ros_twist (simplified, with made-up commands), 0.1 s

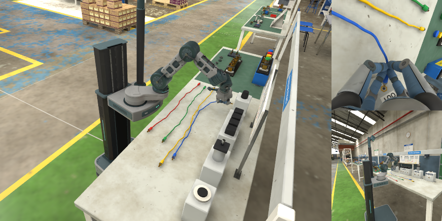R 498 419 67, -10 55 -83, 46 76 45, 2, tips 0 -8 157, 14 0 159, 0 13 157, -12 0 158. Base. Camera 919 -820 866, -47 65 -60, 77 64 8

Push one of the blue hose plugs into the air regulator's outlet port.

twist: {linear: {x: 0.027, y: 0.006, z: 0.003}, angular: {x: 0.00, y: 0.00, z: 0.00}}
gripper: {position: 0.000}
thumb: {thumb_x: 0.000, thumb_y: 0.000, thumb_z: 0.000}
index: {index_x: 0.000, index_y: 0.000, index_z: 0.000}
middle: {middle_x: 0.000, middle_y: 0.000, middle_z: 0.000}
ring: {ring_x: 0.000, ring_y: 0.000, ring_z: 0.000}
cmd_vel: {linear: {x: 0.000, y: 0.000}, angular: {z: 0.00}}
